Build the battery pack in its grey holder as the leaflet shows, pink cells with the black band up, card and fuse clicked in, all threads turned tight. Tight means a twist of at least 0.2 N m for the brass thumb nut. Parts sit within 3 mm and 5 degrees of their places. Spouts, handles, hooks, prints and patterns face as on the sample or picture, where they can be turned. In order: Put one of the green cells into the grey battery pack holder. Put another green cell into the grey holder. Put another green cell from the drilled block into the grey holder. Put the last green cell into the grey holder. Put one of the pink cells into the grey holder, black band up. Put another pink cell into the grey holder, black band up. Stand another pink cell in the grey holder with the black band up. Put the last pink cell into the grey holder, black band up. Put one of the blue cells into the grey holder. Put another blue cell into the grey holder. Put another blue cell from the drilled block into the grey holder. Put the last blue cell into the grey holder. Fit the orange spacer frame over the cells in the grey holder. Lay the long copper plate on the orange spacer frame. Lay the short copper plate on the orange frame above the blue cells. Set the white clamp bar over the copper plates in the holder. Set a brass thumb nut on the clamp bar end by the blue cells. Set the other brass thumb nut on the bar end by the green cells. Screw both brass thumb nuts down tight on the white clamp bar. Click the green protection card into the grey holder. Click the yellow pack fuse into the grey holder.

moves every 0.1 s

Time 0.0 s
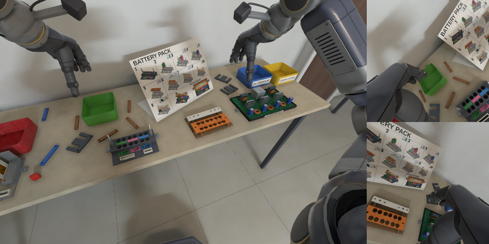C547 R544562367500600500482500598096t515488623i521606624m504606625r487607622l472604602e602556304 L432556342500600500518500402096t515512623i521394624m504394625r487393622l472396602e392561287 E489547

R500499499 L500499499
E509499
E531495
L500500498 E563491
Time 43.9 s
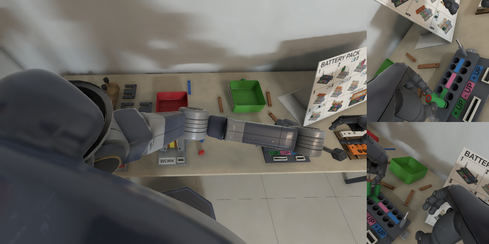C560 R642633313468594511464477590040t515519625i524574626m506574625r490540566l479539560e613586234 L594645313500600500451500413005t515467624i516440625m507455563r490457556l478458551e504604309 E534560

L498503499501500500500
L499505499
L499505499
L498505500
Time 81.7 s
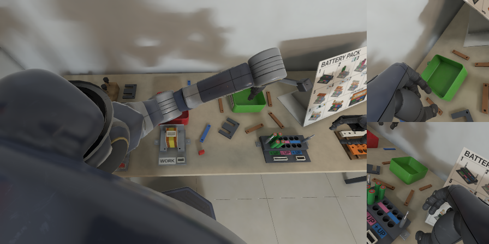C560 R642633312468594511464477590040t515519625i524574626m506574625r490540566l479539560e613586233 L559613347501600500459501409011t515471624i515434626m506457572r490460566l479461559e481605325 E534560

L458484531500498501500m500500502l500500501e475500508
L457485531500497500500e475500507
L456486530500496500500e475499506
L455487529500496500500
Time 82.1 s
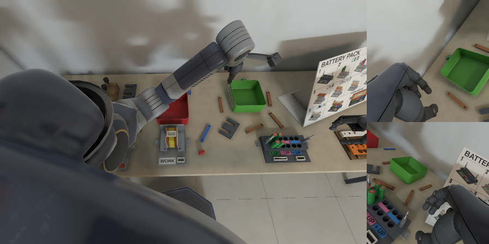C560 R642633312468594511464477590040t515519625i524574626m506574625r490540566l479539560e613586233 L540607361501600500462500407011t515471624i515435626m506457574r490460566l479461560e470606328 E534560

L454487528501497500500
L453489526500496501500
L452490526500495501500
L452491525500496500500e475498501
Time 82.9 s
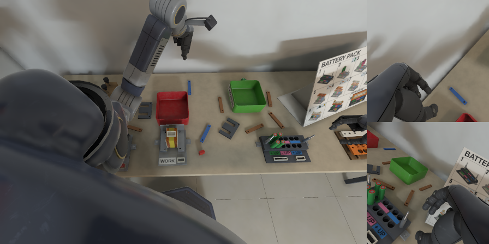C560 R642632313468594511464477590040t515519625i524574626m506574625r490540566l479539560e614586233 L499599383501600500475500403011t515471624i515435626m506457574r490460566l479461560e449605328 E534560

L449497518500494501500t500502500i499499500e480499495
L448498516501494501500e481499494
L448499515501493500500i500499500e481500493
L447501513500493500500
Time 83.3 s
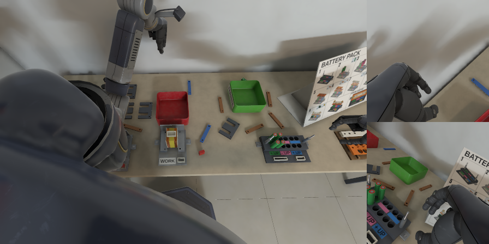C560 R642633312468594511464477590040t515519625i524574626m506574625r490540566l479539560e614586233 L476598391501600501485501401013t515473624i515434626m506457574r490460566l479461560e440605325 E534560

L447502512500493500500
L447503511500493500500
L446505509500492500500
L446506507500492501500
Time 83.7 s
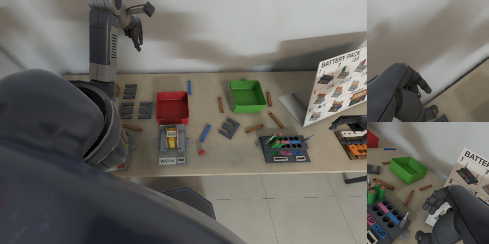C560 R642633313468594511464477590040t515519625i524574626m506574625r490540566l479539560e614586234 L456600396501600500494500400013t515473624i515434626m506457574r490460566l479461560e433606321 E534560

L447507505500492501500e484499491
L447508505501492500500
L447509503501492500500
L447510501500491501500
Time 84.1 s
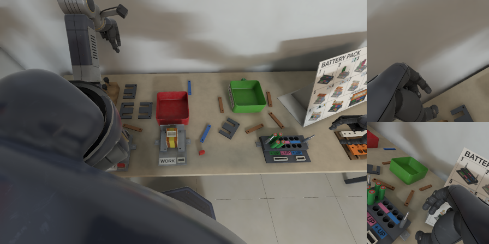C560 R642633313468594511464477590040t515519625i524574626m506574625r490540566l479539560e614586234 L429604399501600500508500400013t515473624i515434626m506457574r490460566l479461560e427605317 E534560

L447511500500491501500
L447512499500491500500
L448513498500491500500
L448514496501491501500e488498492
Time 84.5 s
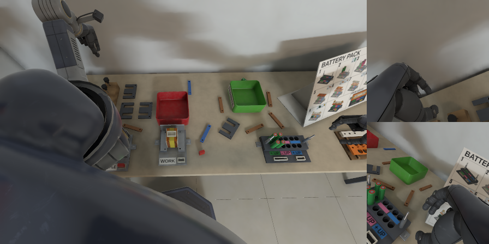C560 R642633313469594511464477590040t515519625i524574626m506574625r490540566l479539560e614586234 L406609400501600500521500402013t515473624i515434626m506457574r490460566l479461560e422605314 E534560

L448515494501491501500e488497491
L449516493500490500500e490496493
L449517493500490500500
L449518492500491501500
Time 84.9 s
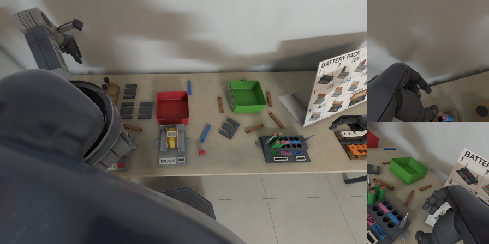C560 R642633313469594511464477590040t515519625i524574626m506574625r490540566l479539560e614586234 L383617398501600500535500406013t515473624i515434626m506457574r490460566l479461560e417603311 E534560

L450517492500491501500
L450517491501490501500
L451517491501490501500
L453520491500491500500
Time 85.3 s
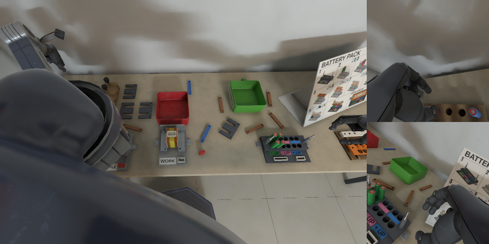C560 R642633313469594511464477590040t515519625i524574626m506574625r490540566l479539560e614586234 L361625394500600500549500413013t515473624i515434626m506457574r490460566l479461560e413599310 E534560

L457522493500492500500
L471530495500494501500
L485536497
L495531499501499501500
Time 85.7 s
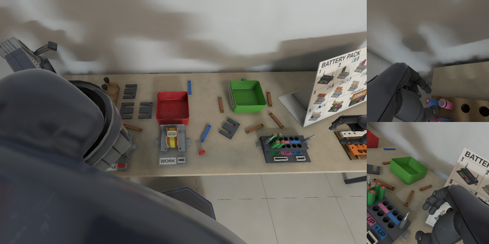C560 R642633313469594511464477590040t515519625i524574626m506574625r490540566l479539560e614586234 L348637392501600499556499417013t515473624i515434626m506457574r490460566l479461560e411594312 E534560

L500520499
L501509499
L501502499
hold
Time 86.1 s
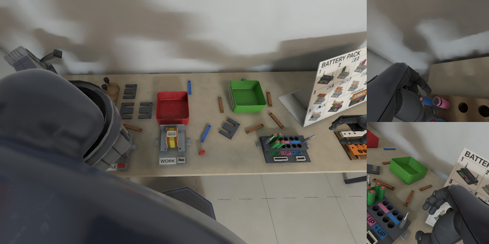C560 R642633313469594511464477590040t515519625i524574626m506574625r490540566l479539560e614586234 L347644392500600500556500417013t515473624i515434626m506457574r490460566l479461560e411595312 E534560

hold
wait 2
L501499498
L502499497
hold
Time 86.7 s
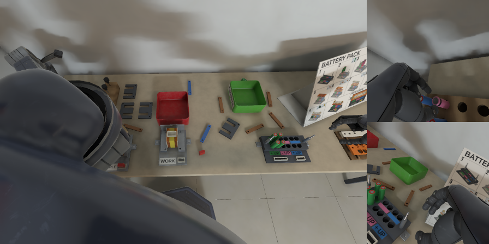C560 R642633313469594511464477590040t515519625i524574626m506574625r490540566l479539560e614586234 L347645392500600500556500417013t515473624i515434626m506457574r490460566l479461560e412596311 E534560

hold
hold
L500505499
L500512499t500495500i500505500
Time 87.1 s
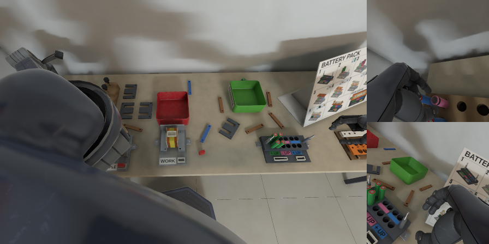C560 R642633313469594511464477590040t515519625i524574626m506574625r490540566l479539560e614586234 L347646392500600500556500417013t515473624i515434626m506457574r490460566l479461560e412596311 E534560

L501514499i500506500
L501511499t500495500i500507500
L500506499t500495500i500507500
Lt500498500i500504499
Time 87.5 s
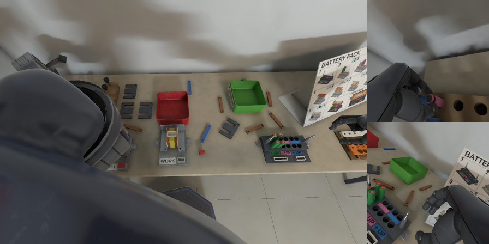C560 R642633313469594511464477590040t515519625i524574626m506574625r490540566l479539560e614586234 L347651392500600500556500417006t515469625i515439627m506457574r490460566l479461560e412596312 E534560

Lt501493498i502508497m500500498r500500498l500500499
Lt501487496i502513495m500500497r500500497l501500497
Lt502485495i503514495
Lt501484495i502515495m500500497r500500497
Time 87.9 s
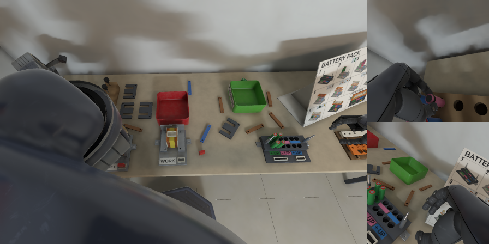C560 R642633313469594511464477590040t515519625i524574626m506574625r490540566l479539560e614586234 L347651392500600500556500417005t515468624i516440626m506457572r490460563l479461557e412596312 E534560

Lm500500497r500500497l500500498
Lm500500497l500500498
Lt502485496m500500497r500500497l500500498
Lm500500497r500500497l501499498
L500497498
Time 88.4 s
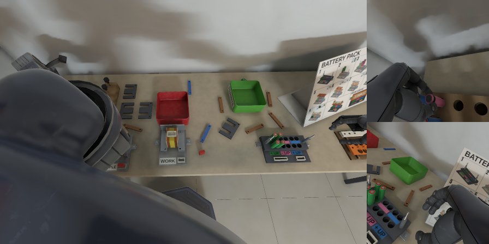C560 R642633313469594511464477590040t515519625i524574626m506574625r490540566l479539560e614586234 L347651392500600500556500417005t514468624i516441626m506456568r491460560l479461555e412596312 E534560

L500489498m500500497r500499497l500499498
L500477499
L501463499
L502453499t502485495m500499498r499499499l500499498e492493499
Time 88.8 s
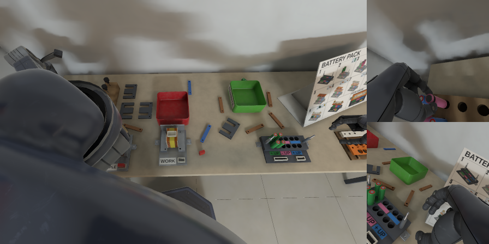C560 R642633313469594511464477590040t515519625i524574626m506574625r490540566l479539560e614586234 L347642392500600500556500417005t515468625i516440626m507456565r491459557l479459552e412596311 E534560

L506449500
L514453501500501499500
L528465504499502499500m500500499r500498499
L541477507500503500500
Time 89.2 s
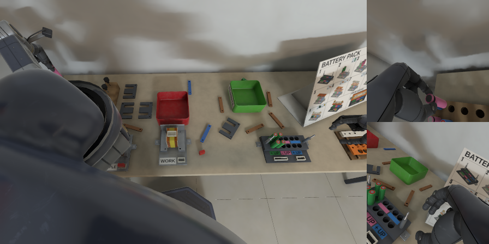C560 R642632313469594511464477590040t515519625i524574626m506574625r490540566l479539560e614586234 L352624393500600500555500417005t515468624i516440626m507455563r490459557l478458551e411595311 E534560

L549488508500503500500
L552493509500503499500
L552495509500503499500
L552495509500504500500
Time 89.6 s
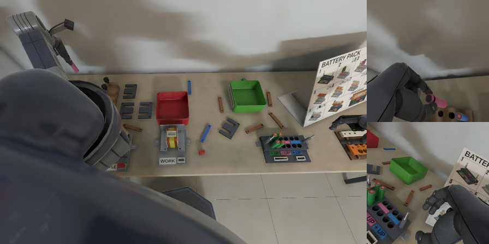C560 R642632313469594511464477590040t515519625i524574626m506574625r490540566l479539560e614586234 L376618398500600500551500414005t515468624i516440626m507455563r490457556l478458551e417602312 E534560

L552495509499504500500
L552495509499503499500e513506505
L552496509500503499500e512505505
L552496508500504500500
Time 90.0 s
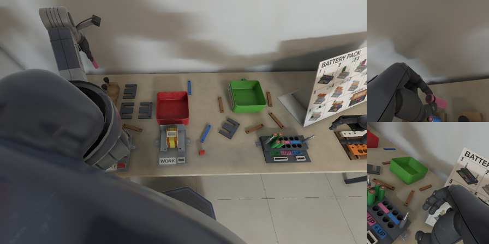C560 R642632313469594511464477590040t515519625i524574626m506574625r490540566l479539560e614586234 L396617401500600500547500412005t515468624i516440626m507455563r490457556l478458551e424606313 E534560

L553495507500504500500
L553495507500503499500
L552495506500503499500
L552496504500504500500
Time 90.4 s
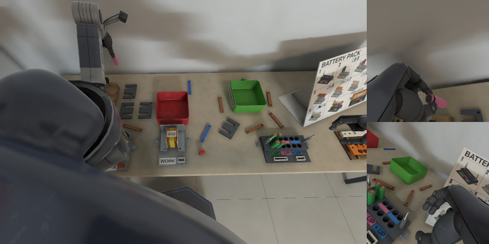C560 R642633313469594511464477590040t515519625i524574626m506574625r490540566l479539560e614586234 L423615405500600500542500409005t515468624i516440626m507455563r490457556l478458551e431608317 E534560

L553497503500504500500
L553497501500504500500e514499510
L552496500500504500500
L552496499500504499500
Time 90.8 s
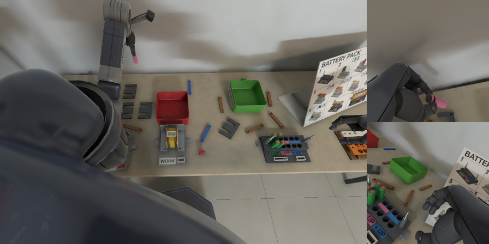C560 R642632313469594511464477590040t515519625i524574626m506574625r490540566l479539560e614586233 L446614406500600500536500407005t515468624i516440626m507455563r490457556l478458551e437608321 E534560

L553497497500504499500
L553497495500504500500
L552498494500504500500
L552498493500504500500e518496509
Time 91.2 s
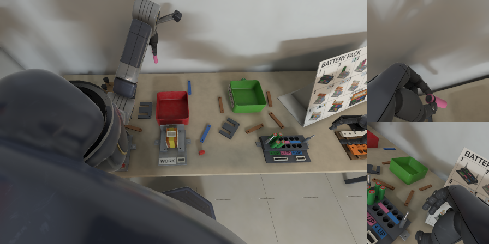C560 R642632312469594511464477590040t515519625i524574626m506574625r490540566l479539560e614586233 L470613405500600500531500405005t515468624i516440626m507455563r490457556l478458551e446608324 E534560

L552498490500504499500e518495509
L551498488500504499500
L551499487500504500500
L551499486500504500500
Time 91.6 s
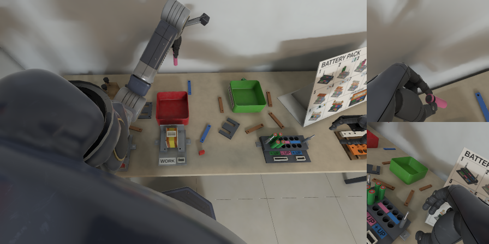C560 R642633312469594511464477590040t515519625i524574626m506574625r490540566l479539560e614586233 L493613400500600500525500403005t515468624i516440626m507455563r490457556l478458551e455606328 E534560

L550499484500504500500
L549500482500504500500
L549501481500504500500e523494505
L549500479500505499500e524493504
